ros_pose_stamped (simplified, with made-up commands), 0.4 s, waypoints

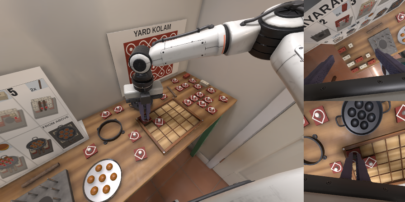R 454 -79 46, 0 0 -100, -6 -100 0, 10. L 276 430 238, 0 0 -100, 0 -100 0, 128. Base. Head -16 45. Camera 148 -22 450, 68 -19 -71, -27 -96 0
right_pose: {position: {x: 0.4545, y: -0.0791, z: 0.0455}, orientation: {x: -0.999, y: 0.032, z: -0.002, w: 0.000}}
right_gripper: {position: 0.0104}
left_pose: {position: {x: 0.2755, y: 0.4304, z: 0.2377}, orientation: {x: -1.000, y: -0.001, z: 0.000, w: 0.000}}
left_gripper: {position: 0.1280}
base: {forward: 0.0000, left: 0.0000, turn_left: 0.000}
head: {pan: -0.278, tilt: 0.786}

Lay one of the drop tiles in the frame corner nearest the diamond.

right_pose: {position: {x: 0.4552, y: -0.0791, z: 0.0333}, orientation: {x: -0.999, y: 0.032, z: -0.003, w: 0.000}}
right_gripper: {position: 0.0005}
